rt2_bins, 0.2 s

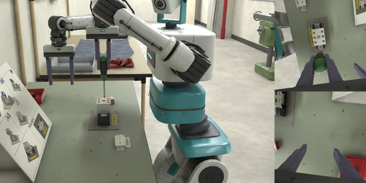R 514 -213 128, 0 0 -100, 100 -3 0, 82. L 325 -114 219, 0 0 -100, 100 -4 0, 29. Base. Camera 332 1204 538, -11 -94 -31, -99 11 1

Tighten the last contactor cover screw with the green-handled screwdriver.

0 128 128 128 128 128 128 92 128 128 128 128 128 208 217 128 128 128
